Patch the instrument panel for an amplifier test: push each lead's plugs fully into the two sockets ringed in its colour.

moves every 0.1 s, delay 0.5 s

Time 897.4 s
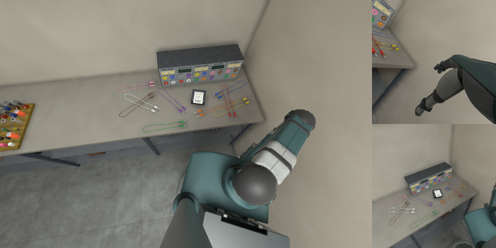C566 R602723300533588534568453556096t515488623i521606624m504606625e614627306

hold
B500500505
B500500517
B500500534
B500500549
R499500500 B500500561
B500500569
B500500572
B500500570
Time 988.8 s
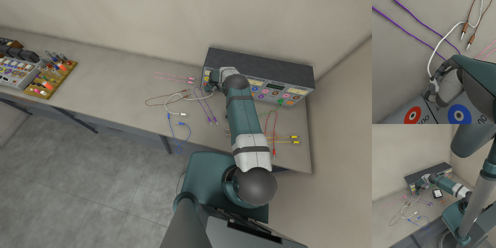C566 R556723417559575529420559511008t518531606i518562608m507545564e549609334

Rt499505500i500495500m500500503
hold
Ri500495500
Ri500495500
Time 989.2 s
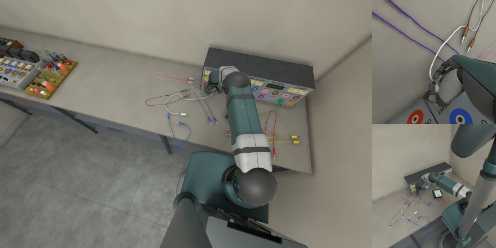C566 R555723415559575529420559511007t518531606i518563608m507544571e549607334

Rt500501500i500495500
Rt501501500i501495500
Rt501499499i501498498
Rt501506496i502492495m500500497
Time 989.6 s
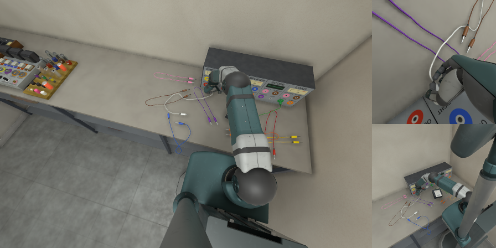C566 R555723415559575529420559511001t517535606i518559608m507544574e549607334

Rt501512493i502488492
Rt501513493i502488492m500500497
R500500500i502488493m500500497
R501500503m500500497
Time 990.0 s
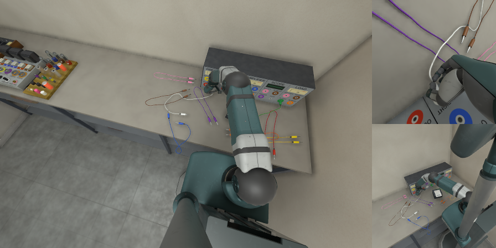C566 R555723415559575529420559511000t518536607i519554609m507544574e549607334

R502500506t500509496i501492496m500500497
R502499509t500507497i501493496m500500497
R503499511501501500500t500509496i502492495m500500497
R504499513t500510495i502490494m500500497
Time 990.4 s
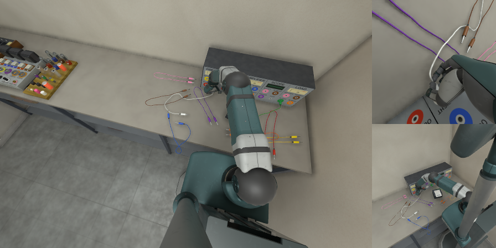C566 R555723415559575529420559511000t518536606i520553607m507544571e549607334

R504499514t499511495i502489494m500500497
R504500512t499512494i502488493m500500497
R503499511m500501498
R503499511t499512494
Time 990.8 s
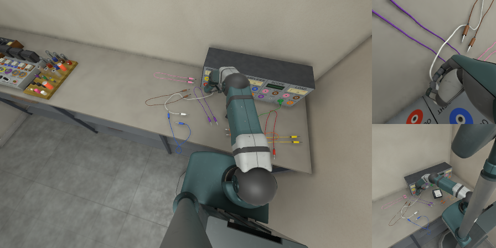C566 R555723416559575528420559511000t519537605i519553608m507544568e549609335

Rm500501499
hold
hold
R502498507t499510495i502490494m500500501
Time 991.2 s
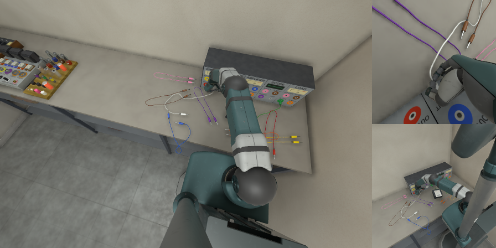C566 R556724419559575528420559512000t520537605i520553607m507544564e550612335

R501498504501500500500t498503499i500498498m500499504
R500499502t498495502i499509500m499498508
R500498501t498491502i499513500m499499510
R499499500500500500500t497489503i498513501
